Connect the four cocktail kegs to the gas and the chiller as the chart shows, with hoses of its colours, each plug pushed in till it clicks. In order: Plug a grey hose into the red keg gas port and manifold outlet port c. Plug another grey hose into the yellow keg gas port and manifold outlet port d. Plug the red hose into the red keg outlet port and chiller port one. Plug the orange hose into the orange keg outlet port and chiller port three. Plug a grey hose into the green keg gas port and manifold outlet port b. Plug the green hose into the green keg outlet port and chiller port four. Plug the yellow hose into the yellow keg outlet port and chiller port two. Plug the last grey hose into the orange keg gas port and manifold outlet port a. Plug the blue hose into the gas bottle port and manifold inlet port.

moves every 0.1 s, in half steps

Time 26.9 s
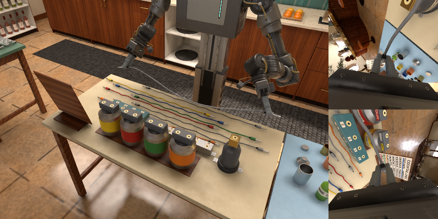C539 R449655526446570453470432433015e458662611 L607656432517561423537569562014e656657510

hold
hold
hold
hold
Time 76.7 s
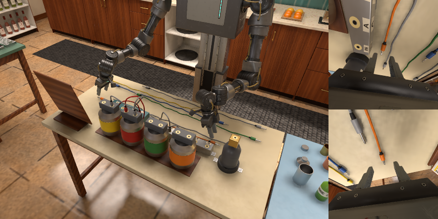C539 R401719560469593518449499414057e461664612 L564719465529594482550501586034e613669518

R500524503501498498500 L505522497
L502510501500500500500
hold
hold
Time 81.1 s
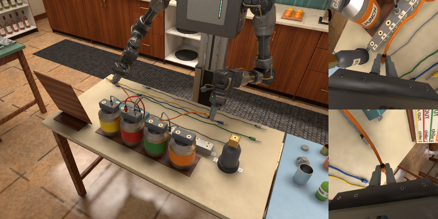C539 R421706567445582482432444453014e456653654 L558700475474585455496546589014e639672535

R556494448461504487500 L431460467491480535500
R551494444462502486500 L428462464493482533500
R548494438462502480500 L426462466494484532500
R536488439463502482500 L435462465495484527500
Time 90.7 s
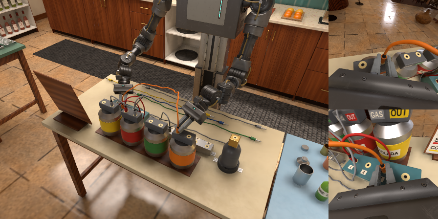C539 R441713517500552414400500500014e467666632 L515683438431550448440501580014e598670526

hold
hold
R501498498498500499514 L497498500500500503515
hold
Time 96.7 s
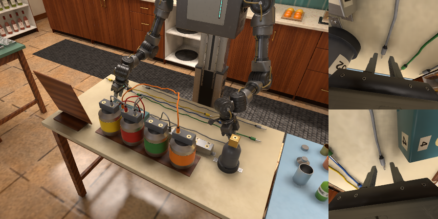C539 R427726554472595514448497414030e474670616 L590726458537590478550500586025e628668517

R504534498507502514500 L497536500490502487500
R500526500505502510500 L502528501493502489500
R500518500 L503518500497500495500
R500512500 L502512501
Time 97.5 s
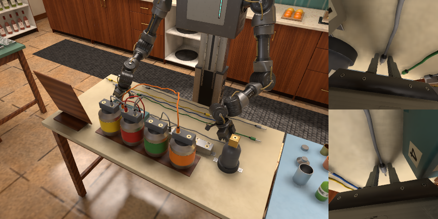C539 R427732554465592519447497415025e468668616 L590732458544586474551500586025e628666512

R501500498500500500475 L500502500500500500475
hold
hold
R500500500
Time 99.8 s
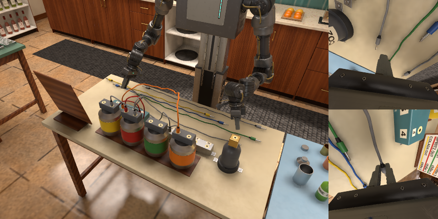C539 R435714565459586471459454422014e480664655 L596715473519594473533519592000e640673541

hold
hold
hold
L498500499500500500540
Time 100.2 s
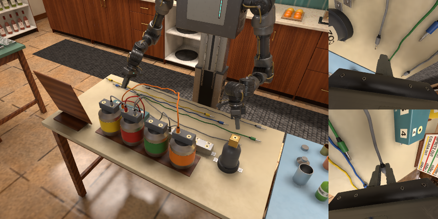C539 R435713565459586471459454422014e480664655 L597715473519594473533520592000e640673541

L500500500500500500540
L500500500500500500540
L502500501500500500540
L500500500500500500540
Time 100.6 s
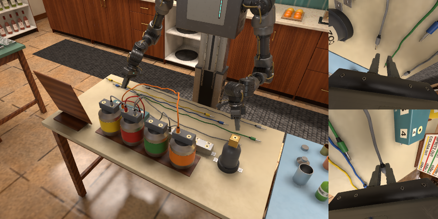C539 R435713565458586471459454422014e480664655 L597715473519594473533520592028e640673541

L500500500500500500529
hold
hold
hold
hold
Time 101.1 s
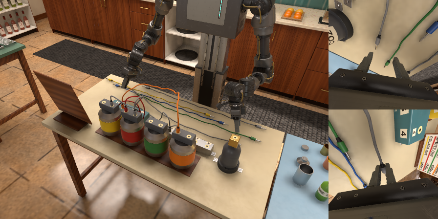C539 R435713565458586471459454422014e480664655 L597715473519594473533520592057e640673541

hold
hold
L501500498
hold
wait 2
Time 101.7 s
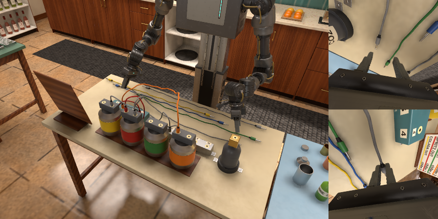C539 R435713565459586471459454422014e480664655 L597715473519594473533520592057e640673541

L495502493501502493468
L489504485505504485500
L485504477505504478500
L485506477505504478500
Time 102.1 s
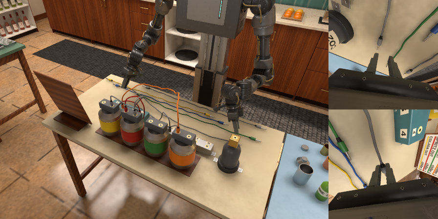C539 R435713565458586471458454422014e480664655 L595716470529592475537514592025e638672534

L485516477505504478500
L486532480506504481500
L486548480506504481500
L489560480506504481500
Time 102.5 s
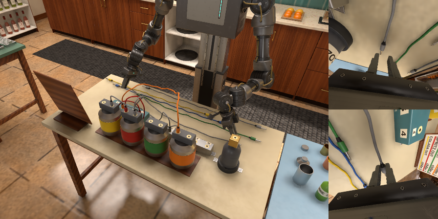C539 R435713565458586471459454422014e480664655 L592723466540589477541505591025e633670524

L493556486504504483500
L498548493502502489500
L500532500501502496500
L502522501
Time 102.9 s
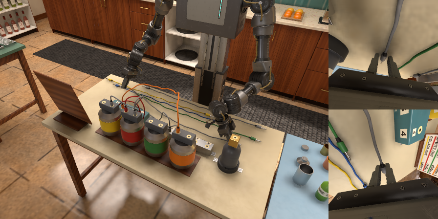C539 R435713565459586471459454422014e480664655 L591731464546586478542500591025e629668517

L500512503
L500506500500500500500
hold
hold
L499504502
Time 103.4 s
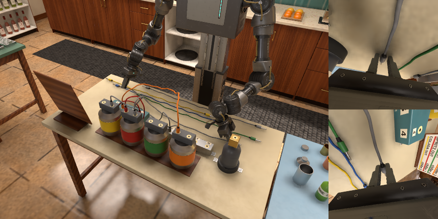C539 R435713565459586471459454422014e480664655 L592732464547586478543500591025e629668516

L499504502502500501475
hold
hold
L500504503500500500500
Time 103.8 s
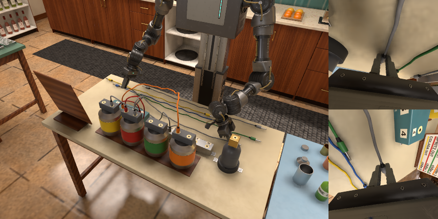C539 R435713565459586471458454422014e480664655 L591732464547586478542500591015e629668516

hold
hold
hold
R504494493497500500500 L500492503500500503500
R507484485494498500500 L497482503500498506500
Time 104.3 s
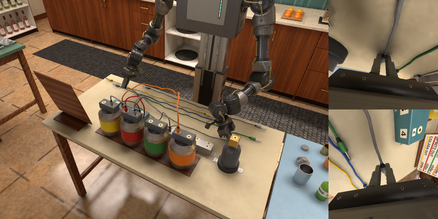C539 R436713565458586471458453422014e480664655 L591732464546586478542500591015e629668516

R511464475484496500500 L490472499497496516500
R514444465474494499500 L483472498492494525500
R517434459464492498500 L477474499491492532500
R518428457463490497500 L474478499490490536500
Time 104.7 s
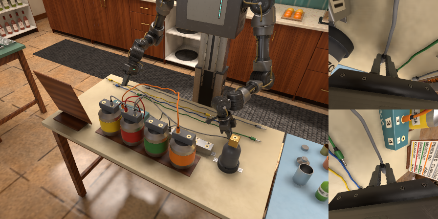C539 R438704559460581457461442428014e484666655 L588727464534591476538510592015e632670522

R521426454461490493500 L470480498489490538500
R523422449462490489500 L466480497487488536500
R528416440463492484500 L460478497488488535500
R535410432466492481500 L456478499488488535500
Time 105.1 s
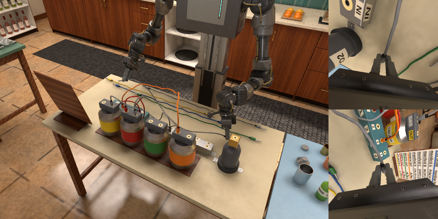C539 R443688549468569435461428443014e478663655 L582723464513595471526525593015e634672529

R540410426470492480500 L452478501490488533500
R544414421474494478500 L453476499490486531500
R548420417478496473500 L451478502491488529500
R549428413481498473500 L448480503492488528500
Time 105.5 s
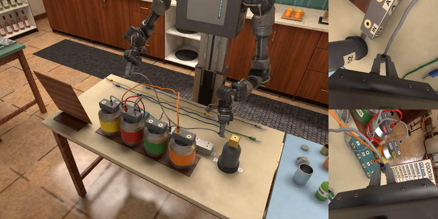C539 R451671534480560422451425455014e461660645 L573718464496593465512536593015e633673534

R551436410485498471500 L448480503493488526500
R554442407486500470500 L449478501493488523500
R555448402489502470500 L449478501493490523500
R556456401490502468500 L449480501495490522500
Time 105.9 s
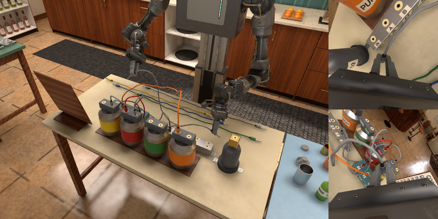C539 R461660516490555417437432462014e450657624 L562714464484590460498541591015e632673534

R559462398490502468500e508504377 L448482503496490523500
R559470398492504467500e530512386 L448482503496490523500
R559480398495504466500e547516396 L448482503498490524500
R559486398495506466500e559516406 L448480503499490526500
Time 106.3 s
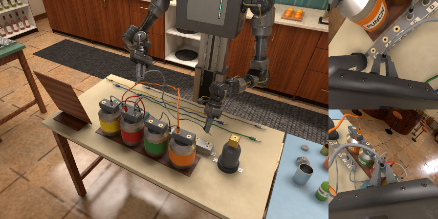C539 R472654495500551414423446467014e454658601 L552710465473586456486542590015e631673533

R560496396494506464500e572520417 L448480503499490528500
R560502396494506464500e577520426 L449482501501492530500
R555510399496506465500 L450482500503492534500
R551518404496506465500 L452484498506492536500
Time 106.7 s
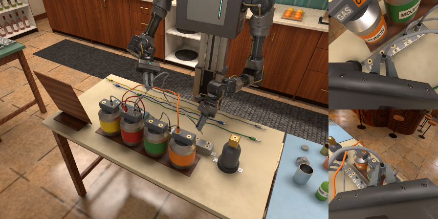C539 R484654475510548413411465471014e468661585 L542707465459579455472536589014e624675538

R545526414497506466500 L456486499507492538500
R538528425498504469500 L462486499509494539500
R531530437498504472500 L469490500510494540500
R526530448498502475500 L474494499510496540500
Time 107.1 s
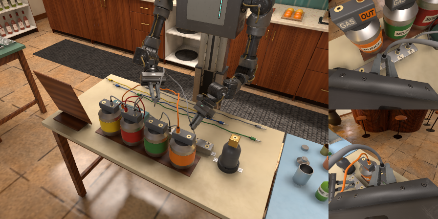C539 R492659459517544412405485474014e478662577 L534704464442569457460522589015e616676546

R522534456498500477500 L477496499511496539500
R518536460497500482500 L480500499511496536500
R512544468499500486500 L484510497511498530500
R508548478498500490500 L489522498509498523500
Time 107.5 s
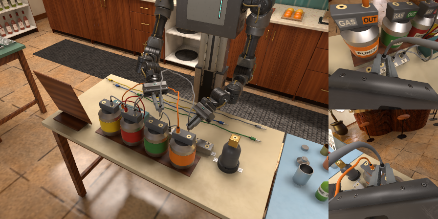C539 R497666451523540411403498474014e483661573 L530704464427556460454505589015e614676547

R503544490 L494528498504500514500
R501534498 L497526500
R499518502500500500500 L500516500
L502506501
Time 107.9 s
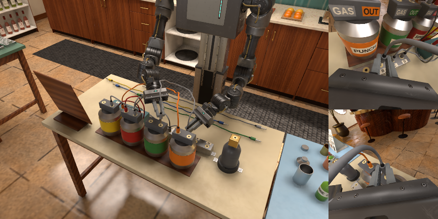C539 R497673449524539411404500474014e484662573 L529709464424551461454500589015e614676546

hold
hold
hold
hold
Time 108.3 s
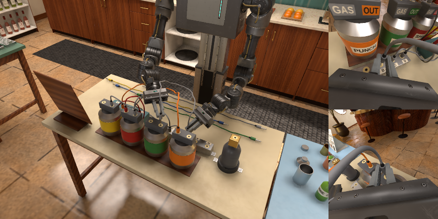C539 R497673449524539411404500474014e484662573 L529709464424552461454500589015e614676547

hold
hold
hold
hold
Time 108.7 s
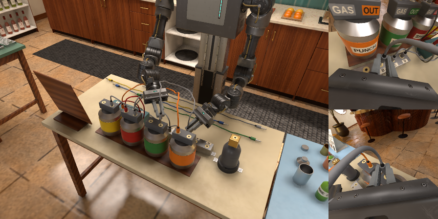C539 R497673449524539411404500474014e484662573 L529709464424552461454500589015e614676547

hold
hold
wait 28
R501502498 L496500499
R500504497 L494502498
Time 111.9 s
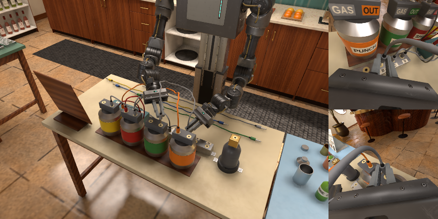C539 R497673449524539411404500474014e484662573 L529709464424552461454501589015e614676546

R500506497 L494504498
R498506499 L498508499
R500510500 L500510500
R502512501 L502512501
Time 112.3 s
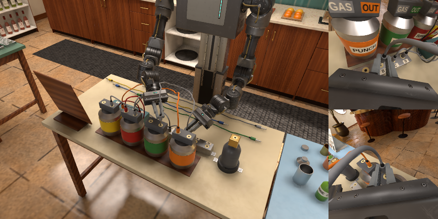C539 R497675449524539411404500474014e484662573 L528711463424552461454500589015e614676546

R502512501 L500510500
R500508500 L500508500
hold
hold
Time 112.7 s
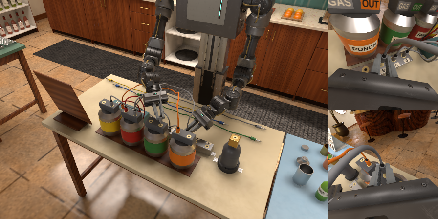C539 R497676449524539411404500474014e484662573 L528712463424552461454501589015e614676546

hold
R502508501 L500510500
R502518501 L500520500
R502530501 L500528500
R502536501 L499534502e490498502
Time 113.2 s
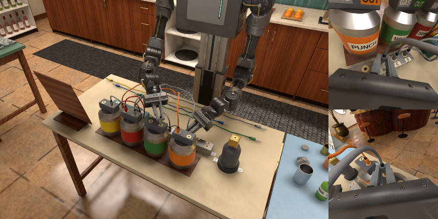C539 R497679449524538411403499474014e485662573 L528715463424551460454501589015e614675546

R500542500 L499540502
R500544500 L499542502
R501544498 L497540500
R501532498
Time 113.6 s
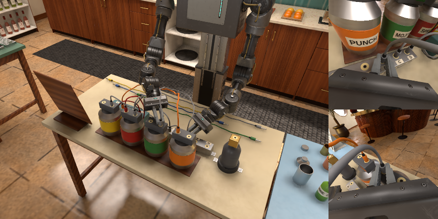C539 R497683449524536410403499474014e485662574 L529719463423549459454501589015e613675545

R500512500 L499512502
R500500500 L499502502
R500498500 L499498502504500495500
hold
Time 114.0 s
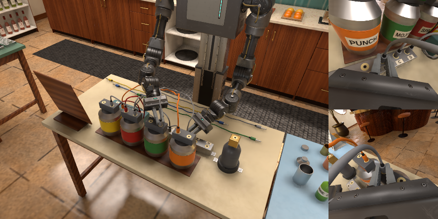C539 R497683449524539411404500474014e485663574 L529719463424551460454500589015e613676546

R502496501 L499498502
hold
hold
R502496501500500500515 L499498502501500498515
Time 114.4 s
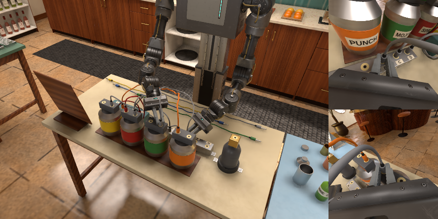C539 R497683449524539411403500474014e485662574 L528719463424552460454500589015e613675546

R502496501500500500514 L499498502501500498514
hold
L502500501500500500500
R498498506 L506496502
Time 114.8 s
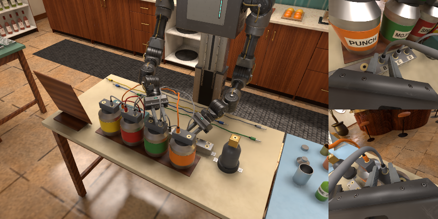C539 R497682449524539411403500474028e485662574 L528718464424552460454500589029e612675546

R494492516 L513488506
R490474533 L528474513
R483452551499504504500 L546462523498500499500
R476438553498510511500 L553464527494500498500
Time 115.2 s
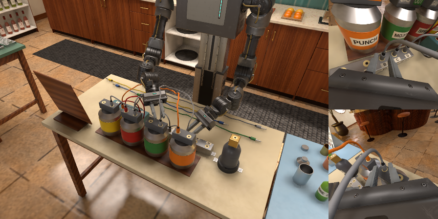C539 R495678454523540411403499475028e484664579 L533714466424552460454501589029e617676549

R473428540495520522500 L547482522491500495500
R472428526497526529500 L538500514491502492500
R473428519498528533500 L535512509489502488500
R470426522503526534500 L539516510487504484500
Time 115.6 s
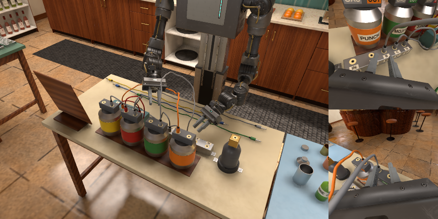C539 R489663461502540408402482490028e485667584 L542712469427553457455509589029e623676555

R467420532505522534500 L542520515485504477500
R462418547510518535500 L549520516486506470500
R459418560515512534500 L558524518489506464500
R460434571521506531500 L561522515490506462500e529496522
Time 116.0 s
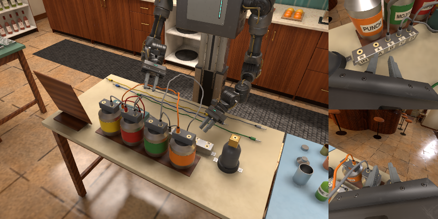C539 R483648470482543412408460499028e477664583 L551716472436562455461525589029e630675559

R462450575523498525500 L562520514491506461500e526496519
R465470581526494522500 L562516514495508459500e525496511
R470486587528490519500 L563512512497508458500
R472500592531486519500e562528517 L566508509498508459500
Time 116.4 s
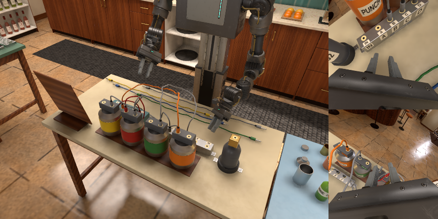C539 R476641486477554419416447489028e477665585 L564720475453576455475537589029e635674562

R473518596533484517500e550524522 L564506508500510460500
R471534599535484517500e521518534 L566502506501510459500
R471548602537482516500e508516546 L563500504504510459500
R471558604537482516500e497516558 L564496502505510460500
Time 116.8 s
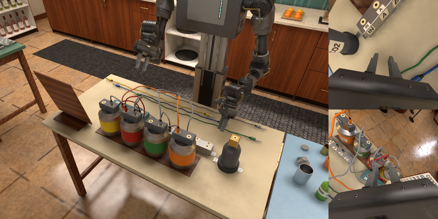C539 R471646505479568430425443467028e485669591 L577721476472586458492542591029e642673559

R477566604535482514500e494516569 L564494499506510463500
R478576602536482513500e492516580 L565492498506512463500
R479582601538482511500e491512587 L564492497507512464500
R480588597538484511500e491508593 L562492495509512465500
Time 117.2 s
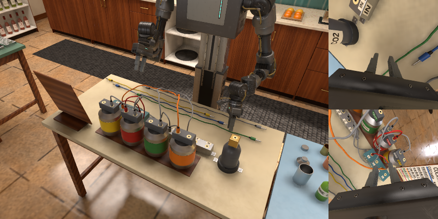C539 R467660525480581445435447445028e484672606 L589719476492592463509538592029e647672552

R482592595538486511500e493504594 L558492494510512467500
R483594591538488511529 L555492494510514469529
R484596589538488511500 L556492493510514469500
R485598585539490510500 L557492491512514471500
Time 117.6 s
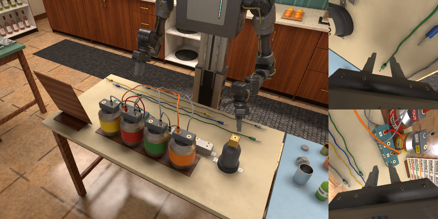C539 R463678543478591465444459428034e483673624 L600718475509595469525528593047e646672550

R486600583540494508500 L556492490513514472500
R487598576540498508500 L552494489514516475500
R488594572542500507500 L549496489515516476500
R491592566541502504500 L546500489515516479500
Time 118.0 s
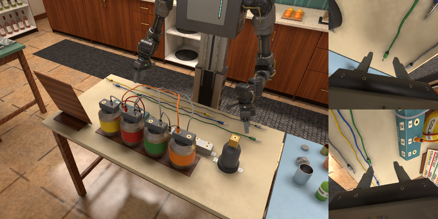C539 R461697558473596490448477417057e479670637 L611716473522594476539514591058e644672547

R493592563541504504500 L543504490516516482500
R494590556537506503500 L540510490513516485500
R495582546530508502500 L533516492509512489500
R497566529518506500500 L524520494507508492500
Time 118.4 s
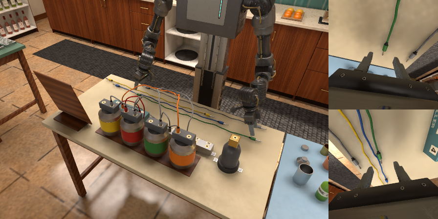C539 R459715569471595516446497416057e476669638 L619718471530594481549502587058e644672545

R500546513 L511524496
R502528504503500500500 L504522498
hold
hold
